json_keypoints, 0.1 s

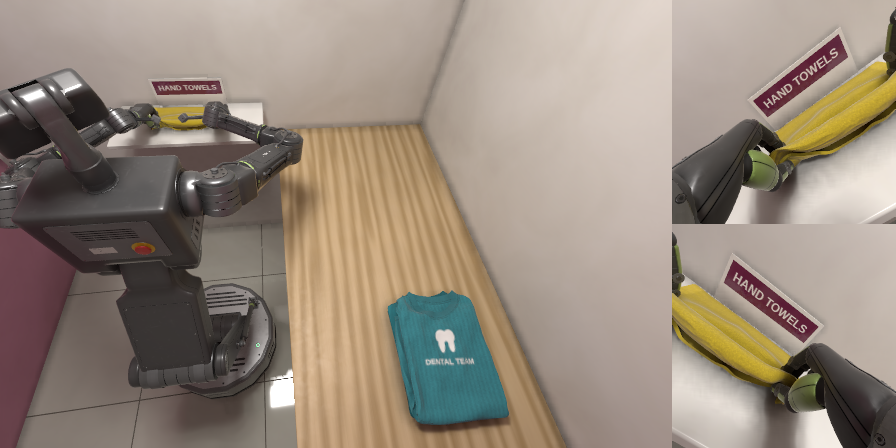R 625 -109 173, 34 8 -94, 94 7 34, 1, tips 22 43 123, 22 62 127, 4 57 125, -12 51 121, -27 53 109. L 620 114 174, 35 -7 -93, -94 3 -35, 3, tips 17 -43 122, 19 -62 126, 4 -60 127, -12 -52 123, -27 -53 110. Base. Camera -474 -392 1020, 55 -13 -82, -13 -99 7
{"right": {"points": [584.3, -119.1, 285.9, 614.7, -110.2, 169.7, 634.5, -108.6, 176.9], "thumb": [22.3, 43.3, 122.9], "index": [21.7, 61.7, 126.9], "middle": [4.3, 57.3, 124.7], "ring": [-12.3, 51.3, 121.3], "little": [-27.2, 52.9, 109.3]}, "left": {"points": [577.7, 121.9, 286.2, 609.1, 114.1, 170.1, 630.2, 113.3, 178.0], "thumb": [17.0, -43.4, 121.8], "index": [19.2, -61.9, 126.3], "middle": [4.2, -60.1, 127.3], "ring": [-12.5, -51.8, 122.5], "little": [-27.2, -52.8, 109.5]}, "base": [0.0, 0.0, 0.000]}

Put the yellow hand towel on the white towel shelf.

{"right": {"points": [581.6, -119.2, 285.8, 612.2, -110.4, 169.6, 630.9, -109.0, 176.4], "thumb": [21.9, 79.9, 100.3], "index": [19.2, 32.2, 113.6], "middle": [4.4, 47.1, 119.5], "ring": [-12.3, 51.5, 121.2], "little": [-27.1, 52.8, 109.3]}, "left": {"points": [574.9, 121.5, 288.0, 607.2, 113.7, 172.3, 626.0, 113.1, 179.3], "thumb": [20.7, -76.8, 101.1], "index": [19.9, -34.2, 114.0], "middle": [4.8, -43.2, 118.9], "ring": [-12.1, -50.2, 122.0], "little": [-27.5, -53.2, 109.5]}}
